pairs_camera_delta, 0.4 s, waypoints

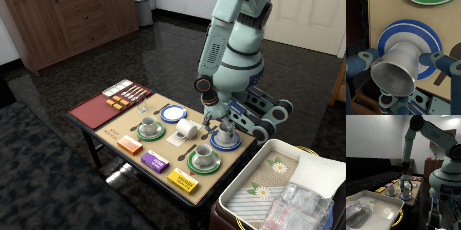R 213 64 1097, 39 77 51, -45 -32 83, 73, tips 0 -49 147, 30 17 145, -44 25 147. Base. Camera 1240, -8 -78 -62

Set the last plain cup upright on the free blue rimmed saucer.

position x=-1 y=-9 z=-7 rotation rx=+0.4 ry=-0.3 rz=-0.5 grip=+15 thumb thumb_x=+0 thumb_y=-5 thumb_z=+0 index index_x=+15 index_y=+9 index_z=+1 middle middle_x=-1 middle_y=+0 middle_z=+0 | base forward=+0 left=+0 turn_left=+0.0
